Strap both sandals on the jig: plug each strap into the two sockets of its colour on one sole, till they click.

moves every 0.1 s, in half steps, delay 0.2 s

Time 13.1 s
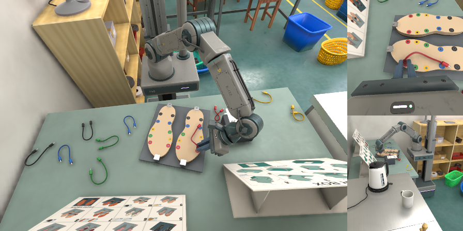C555 R513665320434575503505500600010e516583389

R500510500
R500512500
R500512500
R500514500
R500514500
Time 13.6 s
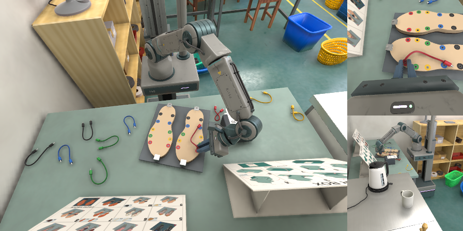C555 R513668320434575503505500600010e516584389

R500516500500500500500
R500518500
R500520500
R500520500
R500526500
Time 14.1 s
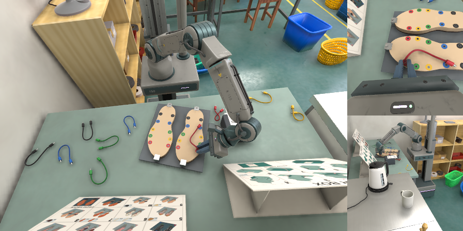C555 R513670320433574503505500600010e517585388

R500530500
R500536500
R500540500
R500544500
R500504498502500496500
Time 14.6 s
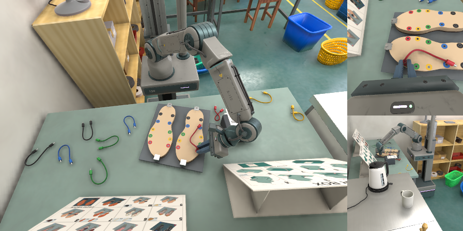C555 R513670320432573503505501600010e518586388

hold
hold
hold
hold
hold
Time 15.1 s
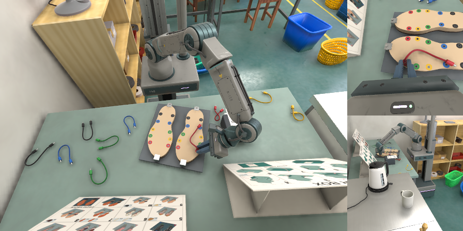C555 R513670320432573503505500600010e518586388

R500500500500500500500
hold
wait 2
R500500500500500500512
hold
hold
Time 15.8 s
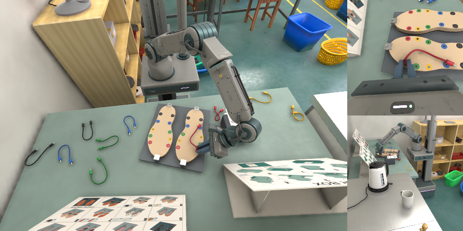C555 R513670320432573503505500600010e518586388

hold
R502498500
R506492500500500498500
R510484501500498494500
R514472505499494490500
R515468511501490484503
R511472519500484472500
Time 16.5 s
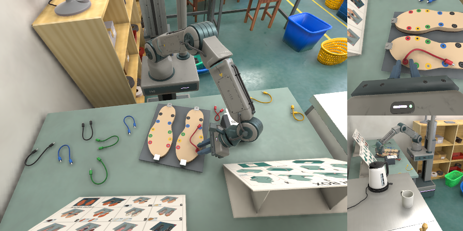C555 R514668320433574503505500600022e517585389

R504480526501478460500
R496482532503474452500
R496486534505472450503
R496488534507472449500
R496490534511472449500
